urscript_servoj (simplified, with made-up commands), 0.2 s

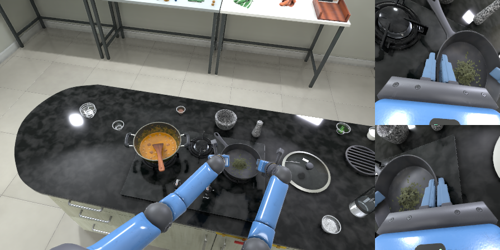R joints 17 41 60 26 -64 161, 789 -335 924, 66 21 -72, 7 -97 -23, 8. L joints -31 56 30 -19 -45 -134, 780 -143 925, 68 -14 -72, 4 -97 22, 14. Torso joints 650. Base. Camera 104 -90 1959, 63 12 -77, 20 -98 1
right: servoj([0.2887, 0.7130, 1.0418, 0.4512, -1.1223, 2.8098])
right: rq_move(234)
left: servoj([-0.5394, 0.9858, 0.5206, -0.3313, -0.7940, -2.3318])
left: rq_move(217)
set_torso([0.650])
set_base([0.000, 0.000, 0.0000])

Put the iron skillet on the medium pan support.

right: servoj([0.2878, 0.7142, 1.0391, 0.4458, -1.1228, 2.8145])
right: rq_move(185)
left: servoj([-0.5385, 0.9836, 0.5227, -0.3285, -0.7943, -2.3334])
left: rq_move(184)
set_base([0.000, 0.000, -0.0004])
